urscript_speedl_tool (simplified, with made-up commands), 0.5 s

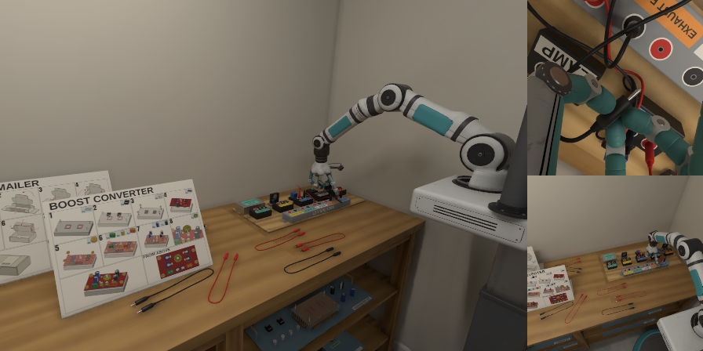R 318 470 1425, 10 99 14, -93 14 -33, 11, tips 0 -13 132, 101 -33 138, 8 12 133, -7 11 133, -102 -33 138. Base. Camera 570, 1 28 96, 100 -4 0

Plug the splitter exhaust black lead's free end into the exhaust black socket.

speedl(in_tool([0.011, 0.016, 0.099, 0.00, 0.00, 0.00]), a=5)
rq_move(242)
set_thumb([0.000, 0.000, 0.000])
set_index([0.000, 0.000, 0.000])
set_middle([0.000, 0.000, 0.000])
set_ring([0.000, 0.000, 0.000])
set_little([0.000, 0.000, 0.000])
set_base([0.000, 0.000, 0.000])
